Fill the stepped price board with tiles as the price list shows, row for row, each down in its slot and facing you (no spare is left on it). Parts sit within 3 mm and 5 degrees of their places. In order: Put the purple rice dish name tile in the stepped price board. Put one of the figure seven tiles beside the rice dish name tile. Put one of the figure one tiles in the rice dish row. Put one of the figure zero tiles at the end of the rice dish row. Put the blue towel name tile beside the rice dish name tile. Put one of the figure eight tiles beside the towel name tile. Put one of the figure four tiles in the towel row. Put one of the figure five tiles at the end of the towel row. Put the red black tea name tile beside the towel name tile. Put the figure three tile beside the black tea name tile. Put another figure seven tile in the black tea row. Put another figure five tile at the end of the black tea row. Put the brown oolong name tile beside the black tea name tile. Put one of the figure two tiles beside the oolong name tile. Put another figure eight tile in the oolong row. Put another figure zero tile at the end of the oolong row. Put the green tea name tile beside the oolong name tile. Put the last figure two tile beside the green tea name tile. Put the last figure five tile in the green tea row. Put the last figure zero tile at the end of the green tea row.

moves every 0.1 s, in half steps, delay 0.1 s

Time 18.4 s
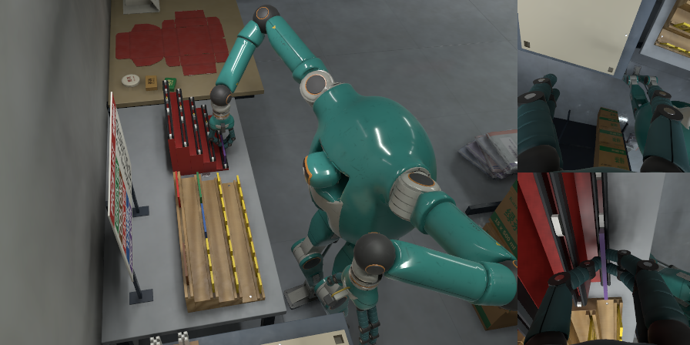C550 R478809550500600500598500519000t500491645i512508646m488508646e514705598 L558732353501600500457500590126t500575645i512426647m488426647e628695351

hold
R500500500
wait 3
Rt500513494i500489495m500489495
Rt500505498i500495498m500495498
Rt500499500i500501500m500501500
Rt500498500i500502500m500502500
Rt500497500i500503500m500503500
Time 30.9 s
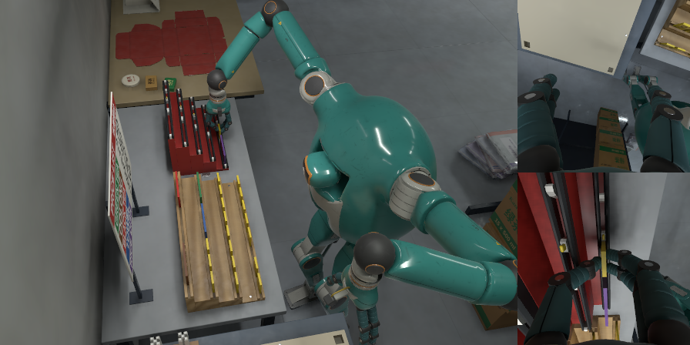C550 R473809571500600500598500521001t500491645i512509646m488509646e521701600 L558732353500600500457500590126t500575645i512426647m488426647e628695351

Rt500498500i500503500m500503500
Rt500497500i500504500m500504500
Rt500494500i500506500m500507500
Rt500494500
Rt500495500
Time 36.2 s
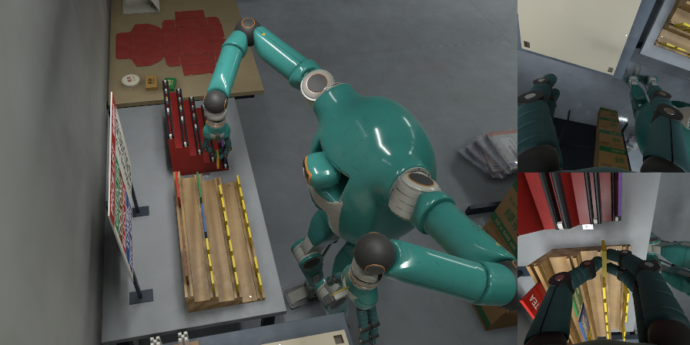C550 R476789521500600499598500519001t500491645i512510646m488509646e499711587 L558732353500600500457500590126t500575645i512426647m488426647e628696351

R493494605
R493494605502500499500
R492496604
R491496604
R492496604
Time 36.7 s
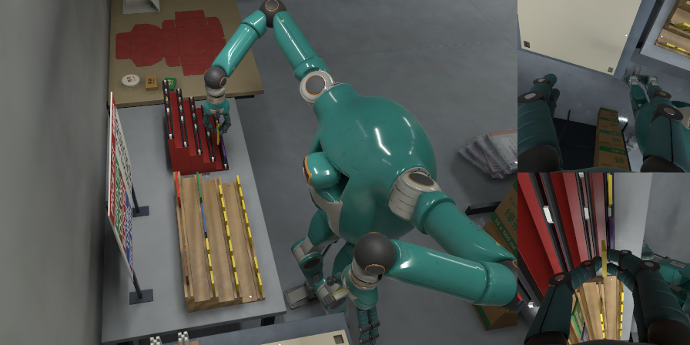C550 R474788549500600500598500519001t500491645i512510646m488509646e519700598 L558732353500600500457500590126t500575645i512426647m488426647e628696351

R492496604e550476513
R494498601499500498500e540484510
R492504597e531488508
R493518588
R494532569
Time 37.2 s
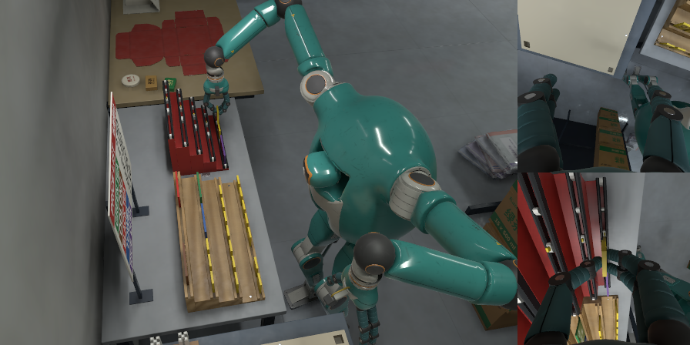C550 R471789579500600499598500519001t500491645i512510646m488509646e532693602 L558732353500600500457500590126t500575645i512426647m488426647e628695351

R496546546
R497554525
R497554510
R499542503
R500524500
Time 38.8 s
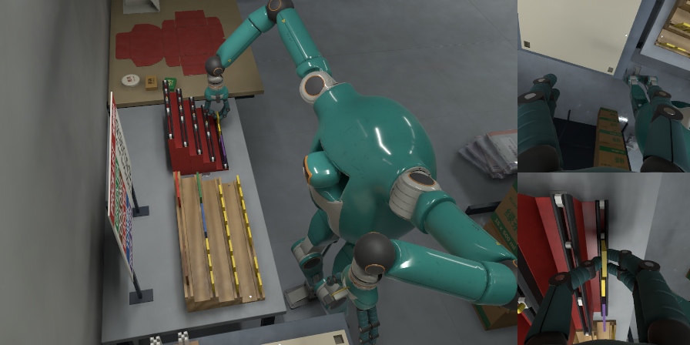C550 R471806586500600500597500523000t500492645i512510646m488509646e525698601 L558732353501600500457500590126t500575645i512426647m488426647e628695351

R500512500
R499512498
R497510499
R498508501
R500506500
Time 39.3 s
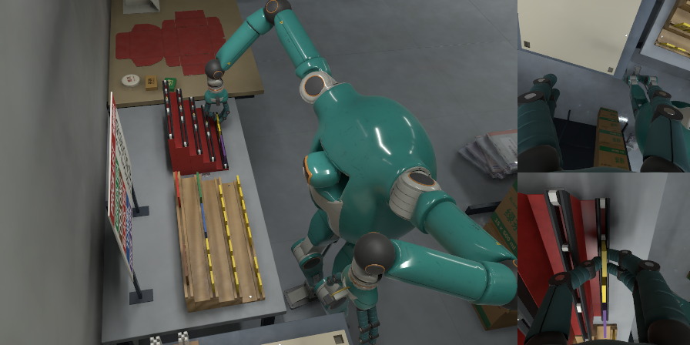C550 R471809586500600500597500523000t500492645i512510646m488509646e523700601 L558732353501600500457500590126t500575645i512426647m488426647e628695351

hold
hold
R498500501
hold
hold
R500502500
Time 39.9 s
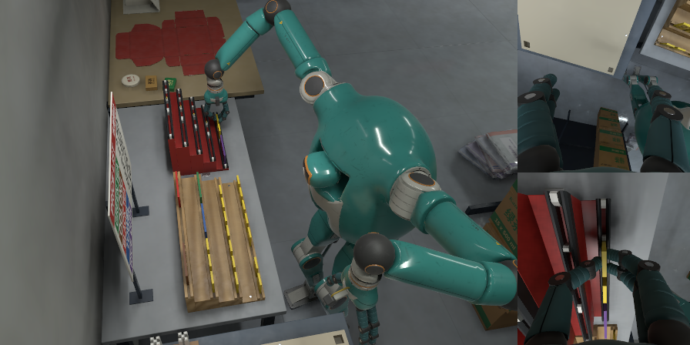C550 R470809586500600500597500523000t500492645i512510646m488509646e523700601 L558732353501600500457500590126t500575645i512426647m488426647e628695351

R500500500
hold
hold
hold
Rt500512495i500490496m500489496
Rt500505498i500496498m500496498
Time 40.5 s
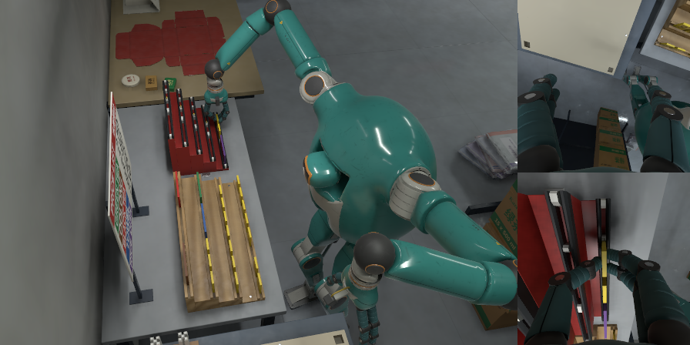C550 R470809586500600500597500523000t500492645i512510646m488509646e523700601 L558732353501600500457500590126t500575645i512426647m488426647e628695351

Rt500499500i500501500m500501500
Rt500498500i500502500m500502500
Rt500497500i500503500m500503500
Rt500496500i500504500m500504500
Rt500493500i500506500m500506500
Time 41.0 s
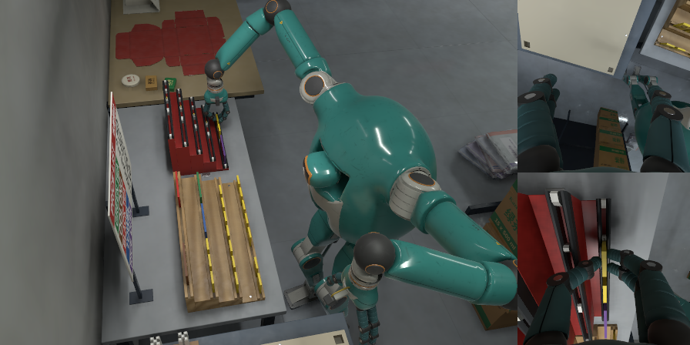C550 R470809586500600500597500523007t500488645i512512646m488512647e523700601 L558732353501600500457500590126t500575645i512426647m488426647e628695351

Ri500504500
hold
Ri500501501
Rm500501500
hold
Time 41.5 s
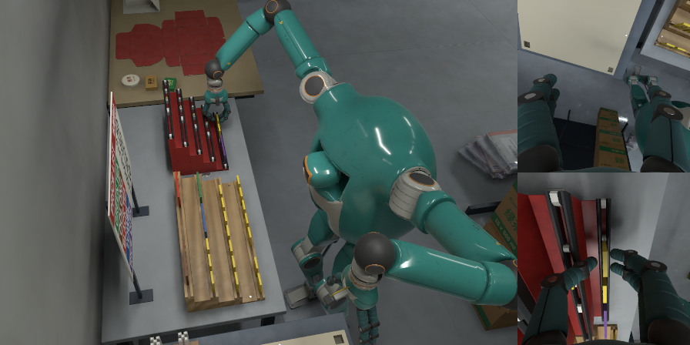C550 R470809586500600500597500523018t500482645i512517647m488517647e523700601 L558732353501600500457500590126t500575645i512426647m488426647e628695351

hold
R502486499
R501470497
R503448490
R504436477
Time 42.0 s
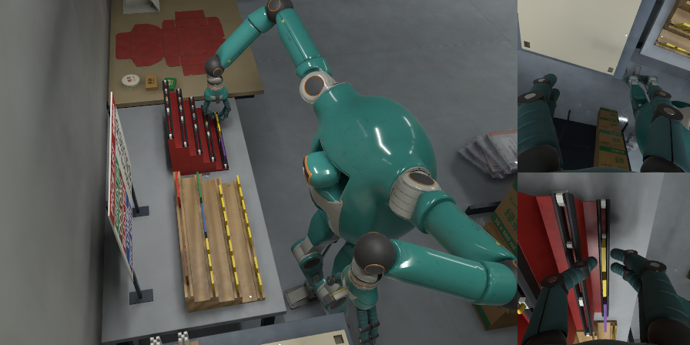C550 R471805585500600500597500523019t500482645i512517647m488517647e525698601 L558732353501600500457500590126t500575645i512426647m488426647e628695351

R504438454
R503450430
R506466410500502500500
R508480396
R510488391
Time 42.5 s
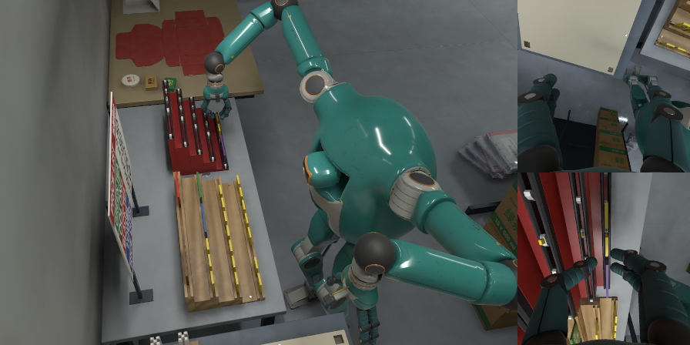C550 R472791568500600500597500522019t500482645i512517647m488517647e528695601 L558732353501600500457500590126t500575645i512426647m488426647e628695351

R512494391
R514498392
R515498389500502500500
R518500390
R522502391e428542463
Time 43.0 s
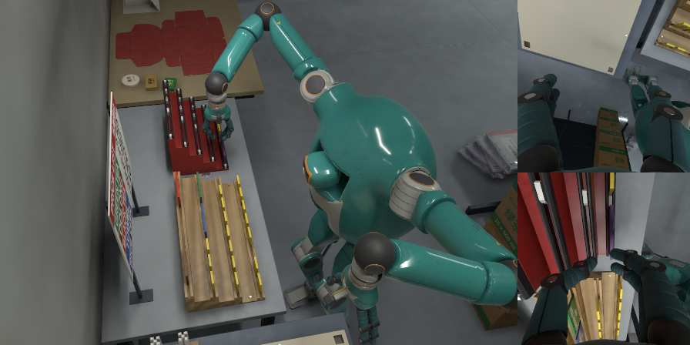C550 R476790535500600500598500522019t500482645i512517647m488517647e511705596 L558732353501600500457500590126t500575645i512426647m488426647e628695351

R525504392e426540451
R527506391498502501500e424542441
R530510394e426544430
R530508392
R531506392
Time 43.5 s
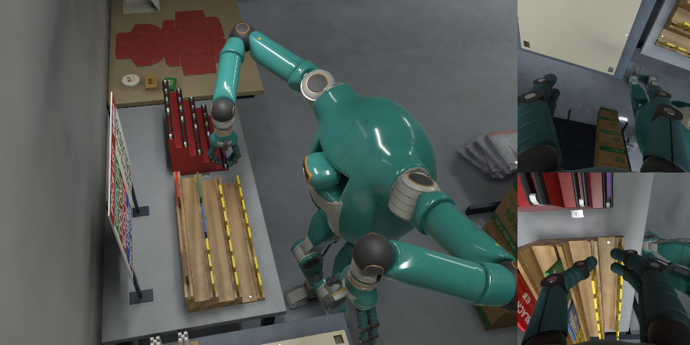C550 R484790506500600500598500521019t500482645i512517647m488517647e491716579 L558731353500600500457500590126t500575645i512426647m488426647e629695351

R537518396
R535514397
R539514395498502501500
R540516397e463532388
R542518398e473528384
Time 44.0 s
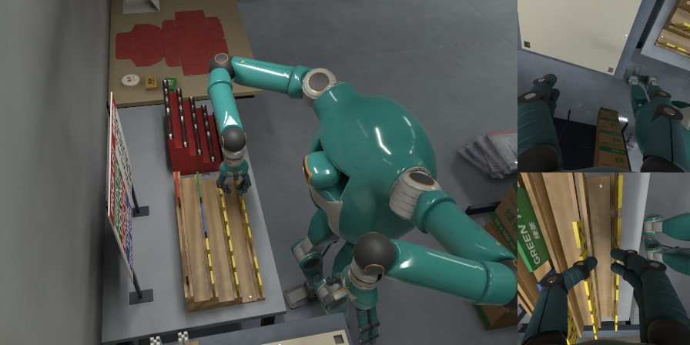C550 R494795478500600500598500521019t500482645i512517647m488517647e477728550 L558732353501600500457500590126t500575645i512426647m488426647e628695351

R543518400e484530386
R544518402e497528390
R538526419
R530526437
R518524463
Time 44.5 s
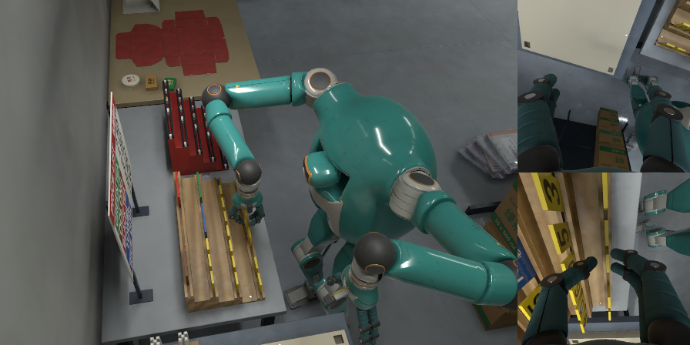C550 R504800456500600500598500521019t500482645i512517647m488517647e475734527 L558732353500600500457500590126t500575645i512426647m488426647e628695351

R507518485498502501500
R501510497
R500504500500500500500
hold
hold
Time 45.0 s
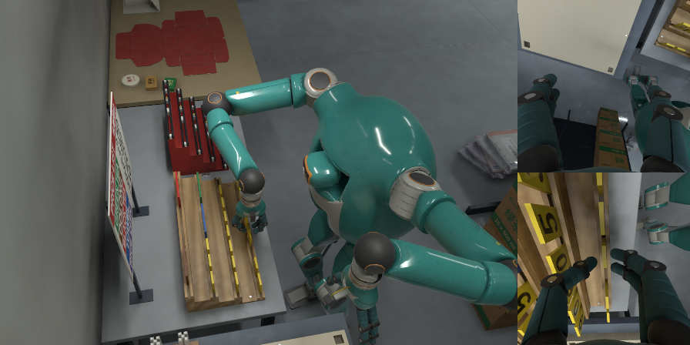C550 R505804452500600500598500520019t500482645i512517647m488517647e476737521 L558732353501600500457500590126t500575645i512426647m488426647e628695351

hold
R501514502
R501528502t500503500i500495500m500496500
R502528499t500504500i500494500m500495500
R500522500t500504500i500494500m500495500
R500512500t500504501i500494500m500495500
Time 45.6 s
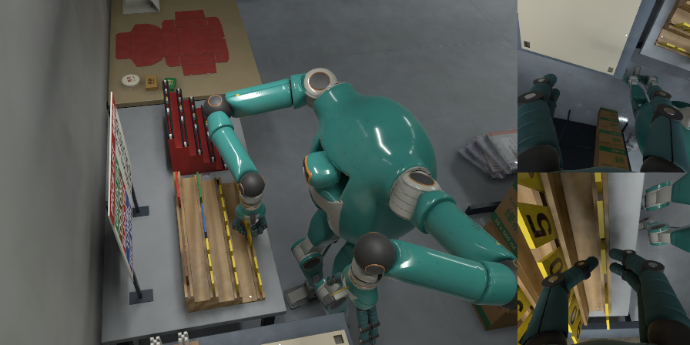C550 R505808452500600500598500520012t500485645i512513647m488514647e477740521 L558732353501600500457500590126t500575645i512426647m488426647e628695351

R500506500t500504501i500494500m500495500
Rt500505500i500494500m500495500
Rt500506500i500495500m500495500
Rt500502499i500498499m500499499
Rt500508496i500493496m500495497
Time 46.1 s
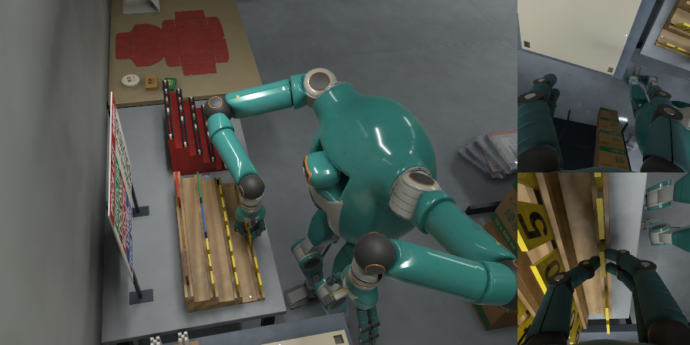C550 R505809452500600500598500520003t500489647i512508648m488509647e477741521 L558732353500600500457500590126t500575645i512426647m488426647e628695351

R500498500t500514493i500488494m500490495
R500484500t500518491i500485493m500487494
R500462500
R500436500
R498418501
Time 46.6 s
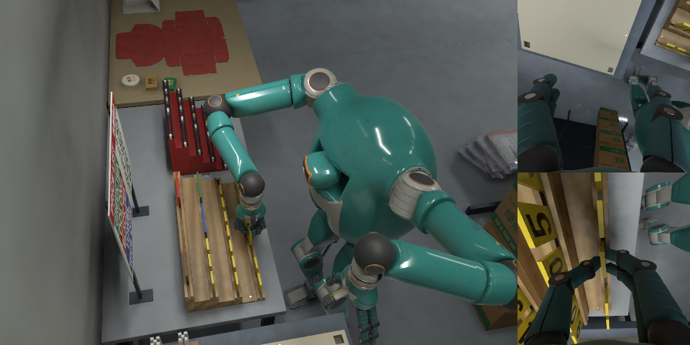C550 R505806453500600500598500520001t500490645i512507647m488508646e476739521 L558732353501600500457500590126t500575645i512426647m488426647e628695351

R495420510
R490432523
R479448546
R467462570
R461476588e503470602
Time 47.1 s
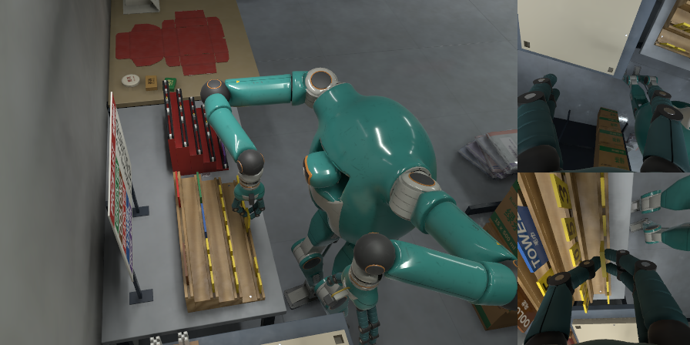C550 R502786460500600500598500520001t500490645i512507647m488508646e475726533 L558732353501600500457500590126t500575645i512426647m488426647e628695351

R455486596
R455490601
R458490602
R458488602
R459490601
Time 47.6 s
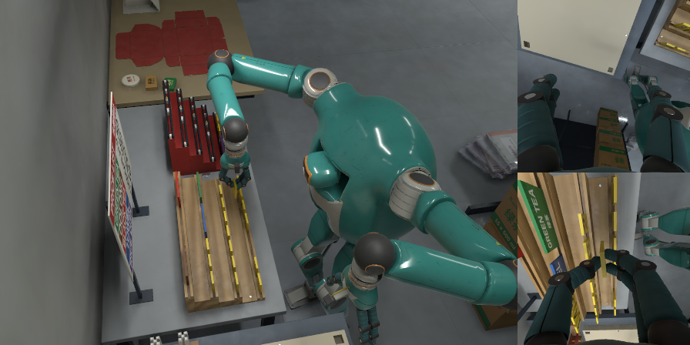C550 R490782486500600499598500520001t500490645i512507647m488508646e482719564 L558732353500600500457500590126t500575645i512426647m488426647e628695351

R462490602
R465488603
R465488605502500499500
R467490605
R469490604
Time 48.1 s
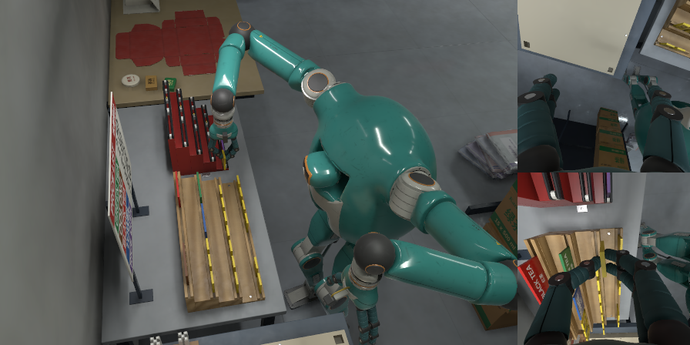C550 R480779514500600500598500520001t500490645i512507647m488508646e501709588 L558732353500600500457500590126t500575645i512426647m488426647e628695351

R472488605
R476488605
R479488607502500499500
R481488608
R482488605e565468520
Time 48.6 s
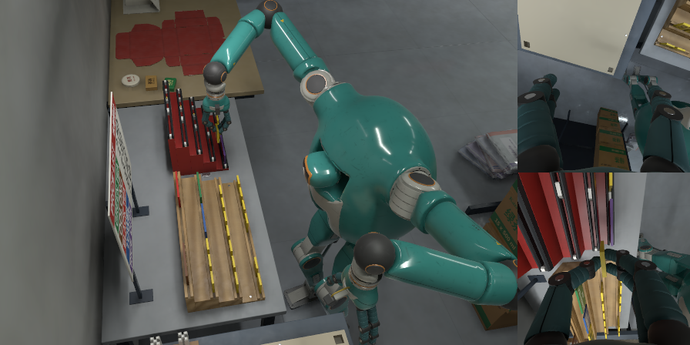C550 R474776540500600500598500519001t500490645i512507647m488508646e518699598 L558732353500600500457500590126t500575645i512426647m488426647e628695351

R485488606
R488490609
R492492608
R495498609
R493508605
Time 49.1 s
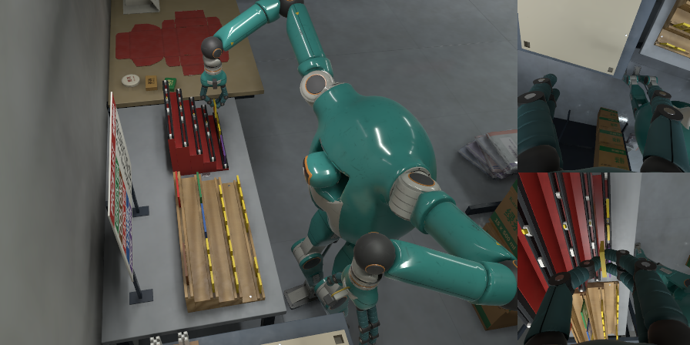C550 R470774570500600500598500519001t500490645i512507647m488508646e534691601 L558732353500600500457500590126t500575645i512426647m488426647e628695351

R494522601499500498500
R494542586
R495560566
R496578545
R497590527
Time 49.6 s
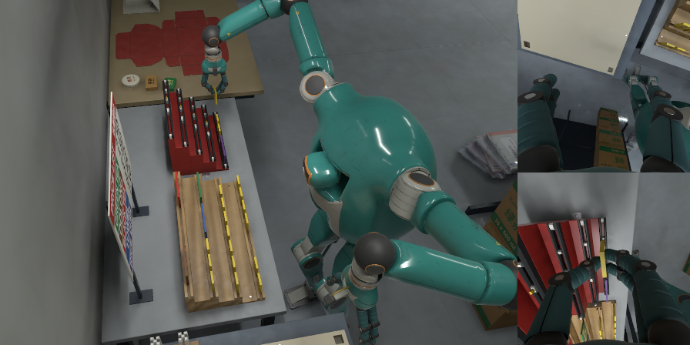C550 R469784596500600500598500519001t500490645i512507647m488508646e534692601 L558732353500600500457500590126t500575645i512426647m488426647e628695351

R500588511
R499574503
R500550500
R500526500
R500510500
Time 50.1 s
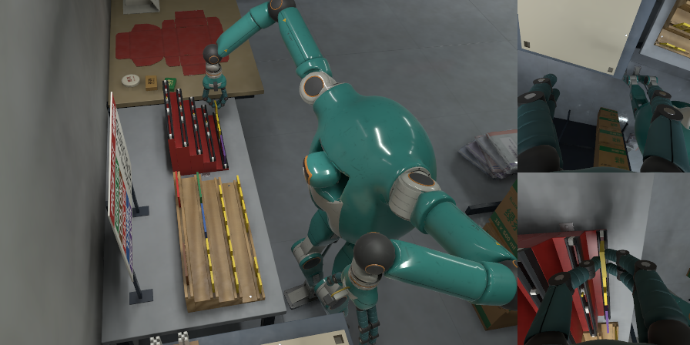C550 R469803598500600500598500519001t500490645i512507647m488508646e526697601 L558732353501600500457500590126t500575645i512426647m488426647e628695351

hold
R500502500
hold
hold
hold
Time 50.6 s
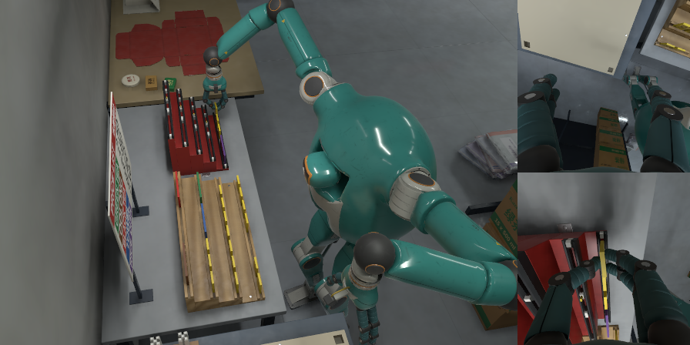C550 R469804598500600500598500519001t500490645i512507647m488508646e526698601 L558732353501600500457500590126t500575645i512426647m488426647e628695351

R500500500500502500500
R499504503500504500500
R497508503500506500500
R497510503
R500510500
R501510497
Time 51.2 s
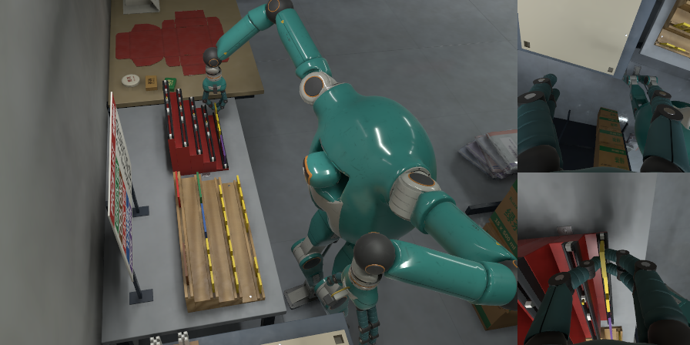C550 R468806599500600500599500516001t500490645i512507647m488508646e525698601 L558732353501600500457500590126t500575645i512426647m488426647e628695351

R501510497
R500510500
R500510500
R500510500
R500508500
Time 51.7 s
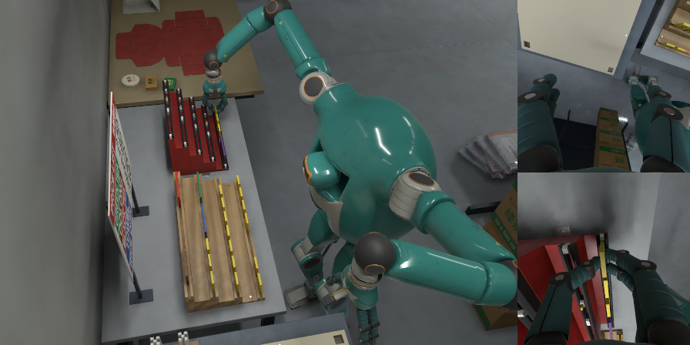C550 R468809598500600500599500516001t500490645i512507647m488508646e523700601 L558732353501600500457500590126t500575645i512426647m488426647e628695351

hold
hold
Rt500513494i500488495m500490496
Rt500505498i500495498m500496499
Rt500499500i500501500m500501500
R500502500t500498500i500502500m500502500
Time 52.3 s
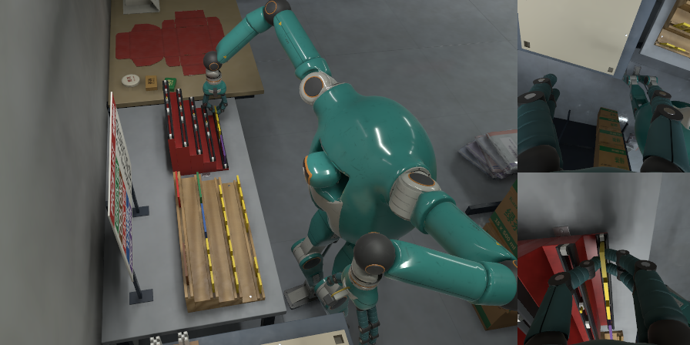C550 R468809598500600500599500516002t500489646i512508647m488509647e523700601 L558732353501600500457500590126t500575645i512426647m488426647e628695351

Rt500497500i500503500m500503500
Rt500496500i500504500m500504500
Rt500493500i500508500m500507500
Rt500495500
hold
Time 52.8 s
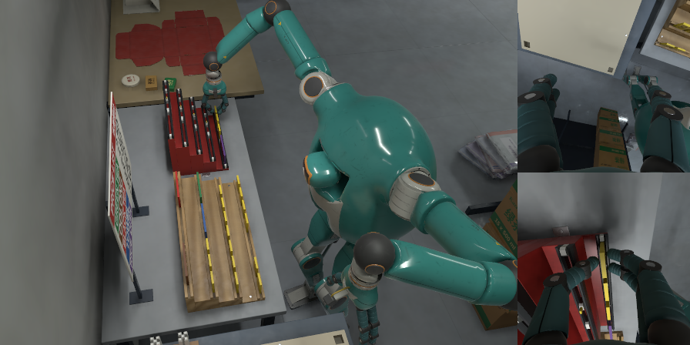C550 R468809598500600500599500516015t500483646i512514647m488515647e523700601 L558732353501600500457500590126t500575645i512426647m488426647e628695351

hold
hold
hold
R500482500
R499464498
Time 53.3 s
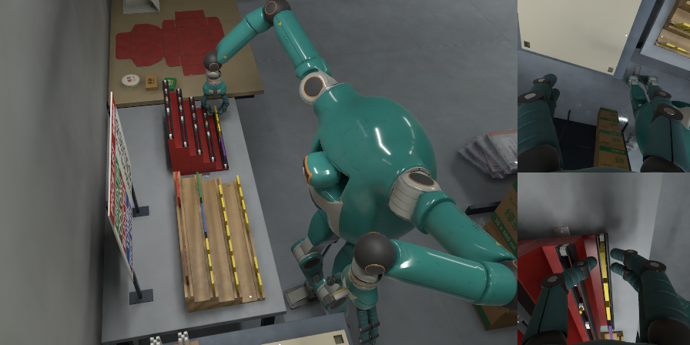C550 R468808598500600500599500516019t500481646i512517647m488518647e524699601 L558732353501600500457500590126t500575645i512426647m488426647e628695351

R501444491
R500436478e533480507
R501440457
R500454434500498500500
R501472412
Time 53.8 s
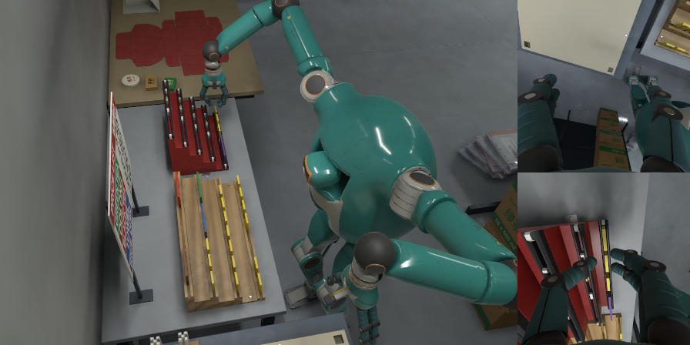C550 R468794591500600500599500516019t500481646i512518647m488518647e530695602 L558732354500600500457500590126t500575645i512426647m488426647e629695351

R497484398
R499492391500500500500
R498496389
R498498389
R499498391
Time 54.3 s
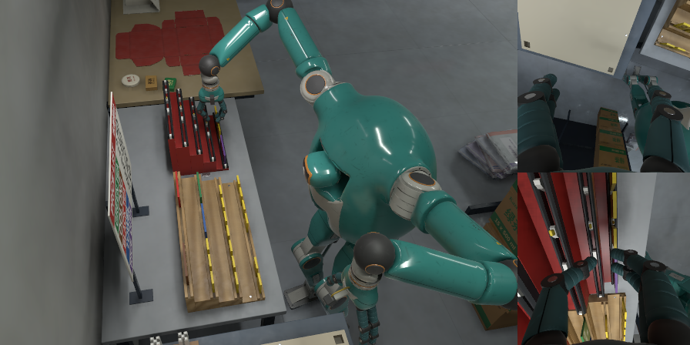C550 R468791563500600500599500517019t500481646i512518647m488518647e524697600 L558732353501600500457500590126t500575645i512426647m488426647e628695351

R499498391
R499498391
R500496389500498500500
R500496389e429532454
R498496389498500501500e431530447
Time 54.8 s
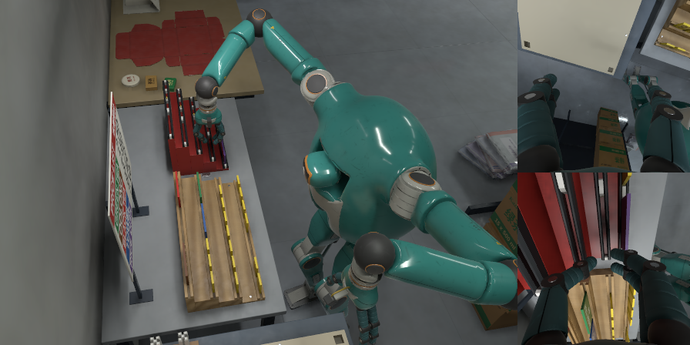C550 R468790533500600500598500518019t500481646i512518647m488518647e508707594 L558732353501600500457500590126t500575645i512426647m488426647e628695351

R498496389
R499498391
R500498393
R499496391
R500496389500498500500
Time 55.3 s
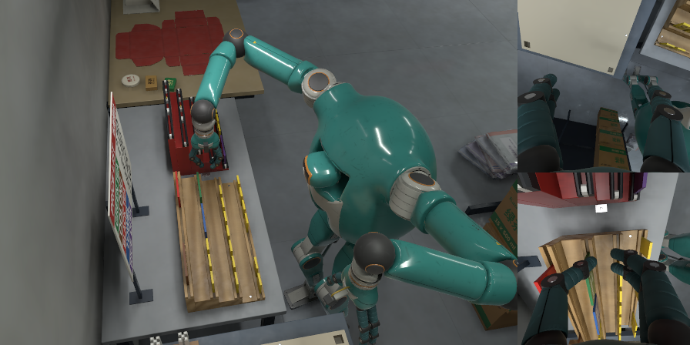C550 R467789501500600500598500518019t500481646i512518647m488518647e486717572 L558732354501600500457500590126t500575645i512426647m488426647e628695351

R501498390
R500498389e460514402
R501496390
R502496392
R500498406498498501500
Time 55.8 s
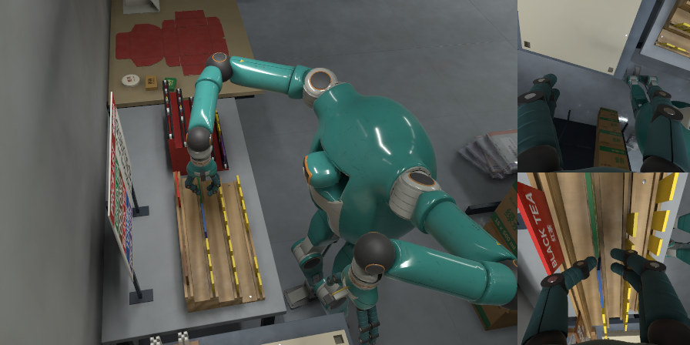C550 R467788471500600501598500519019t500481646i512518647m488518647e476722545 L558732353501600500457500590126t500575645i512426647m488426647e628695351

R501500425
R501504452
R500508477
R499506492
hold
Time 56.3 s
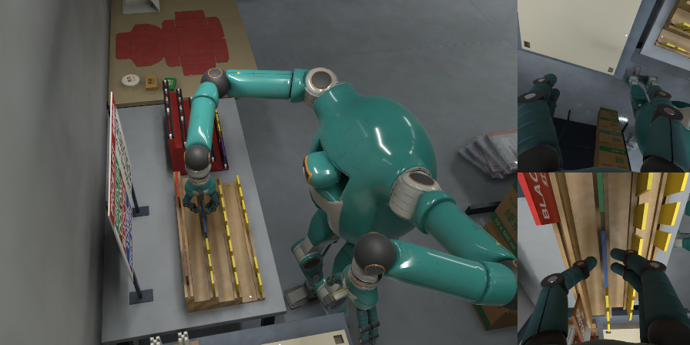C550 R467789459500600500598500520019t500481646i512518647m488518647e475724533 L558732353501600500457500590126t500575645i512426647m488426647e628695351

hold
hold
R502518499
R501532497t500505500i500495500m500496500
R501534497t500506500i500494500m500495500
R501526497t500506500i500494500m500495500
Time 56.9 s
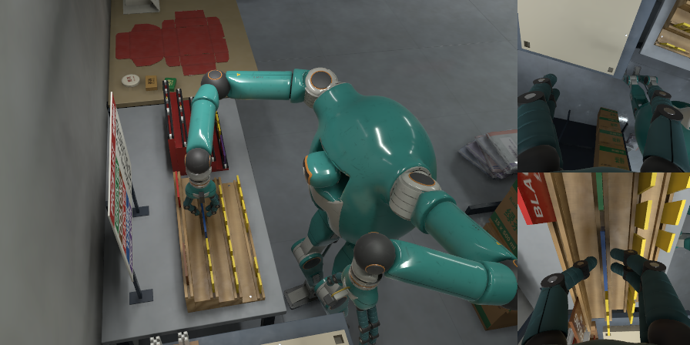C550 R468792459500600500598500520018t500482646i512517647m488517647e475726533 L558732353501600500457500590126t500575645i512426647m488426647e628695351

R500516500t500506500i500494500m500495500
Rt500506500i500494500m500495500
Rt500506500i500493500m500495500
Rt500501499i500498499m500494500
Rt500507497i500493497m500495498
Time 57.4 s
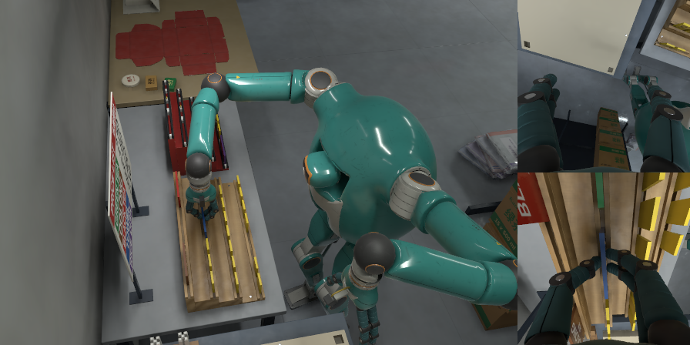C550 R468796459500600500598500520003t500490647i512509648m488510647e475728533 L558732353500600500457500590126t500575645i512426647m488426647e628695351

Rt500514493i500489494m500491495
R500498500t500520490i500485493m500488494
R500484500m500488494
R500466500
R500442500t500517491
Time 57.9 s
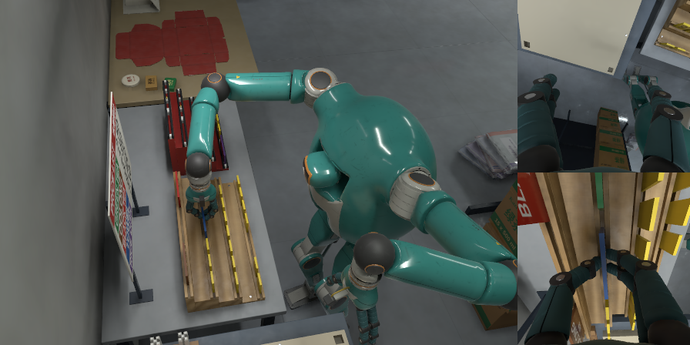C550 R468794459500600500598500520000t500491646i512509647m488509647e475726533 L558732353501600500457500590126t500575645i512426647m488426647e628695351

R501428504
R500430517
R500444534
R499464558
R498482578
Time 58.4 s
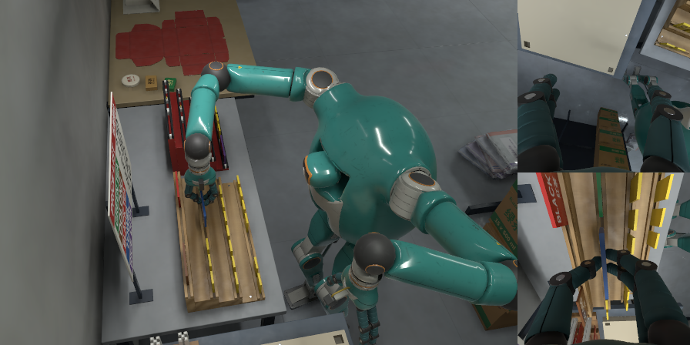C550 R468778463500600500598500520000t500491646i512508647m488509647e475719537 L558732353501600500457500590126t500575645i512426647m488426647e628695351

R500502594
R498512601
R499518603e532488595
R499520603e539484592
R499520603502500499500
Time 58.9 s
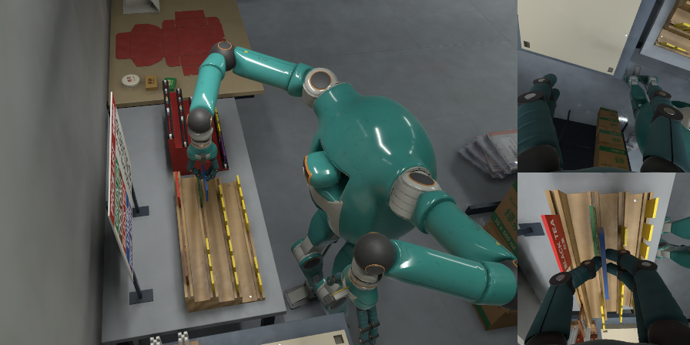C550 R467778487500600499598500520000t500491646i512508647m488509647e481716561 L558732353500600500457500590126t500575645i512426647m488426647e628695351

R497518604
R497520604
R497520604
R499518603
R499518603
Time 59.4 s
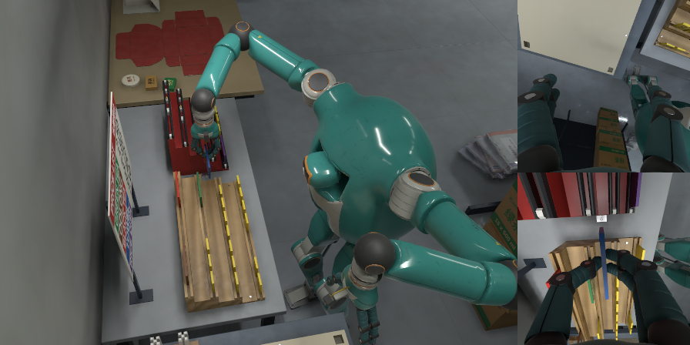C550 R467785518500600500598500520000t500491645i512508647m488509647e499710587 L558732353500600500457500590126t500575645i512426647m488426647e628695351

R499520603
R499520599
R499518586
R500514568
R499512543
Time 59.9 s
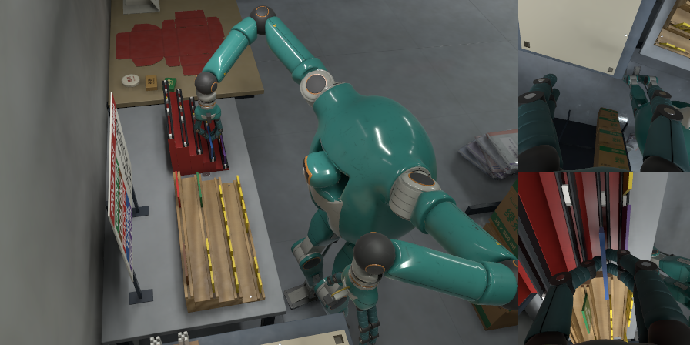C550 R467789542500600499598500520000t500491645i512508647m488509647e512704596 L558732354500600500457500590126t500575645i512426647m488426647e628695351

R499510520
R498506507
R501504502
hold
hold
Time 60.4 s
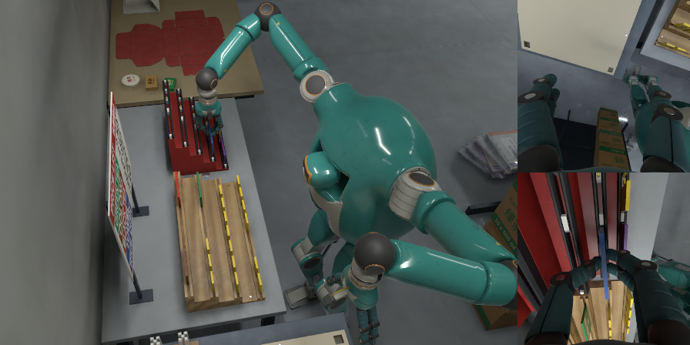C550 R467792548500600500598500519000t500491645i512508647m488509647e515703597 L558732353501600500457500590126t500575645i512426647m488426647e628695351

hold
R499502498
R497506499500502500500
R498510501500504500500
R500510500
R500510500
